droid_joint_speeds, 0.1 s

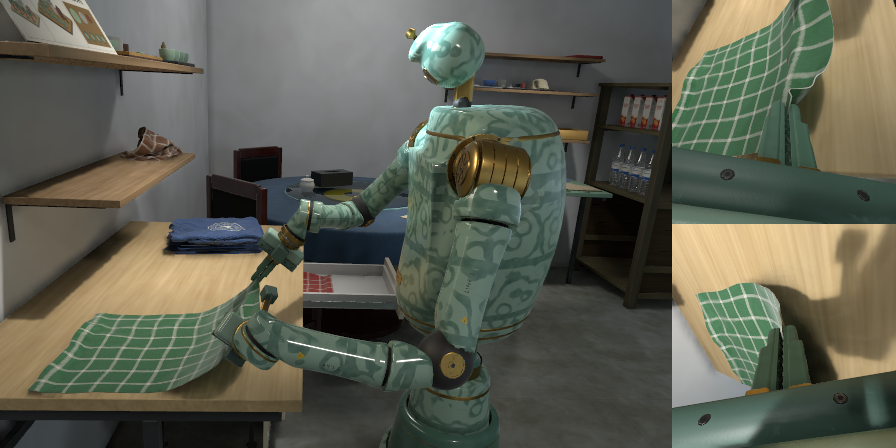R joints 37 33 -57 115 44 -100 2, 484 -142 921, 61 2 -79, -79 0 -61, 2. L joints 14 20 -1 92 103 -87 -85, 486 179 915, 35 -82 -45, -80 -2 -60, 2. Torso joints 389. Base. Camera 336 1076 1397, -4 -97 -26, -100 2 5

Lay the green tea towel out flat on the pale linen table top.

[-0.18, 0.04, -0.09, 0.06, -0.10, 0.02, 0.08, 0.96, -0.26, -0.02, 0.04, 0.06, -0.01, 0.06, -0.08, 1.00, 0.000, 0.000, 0.000, 0.00]
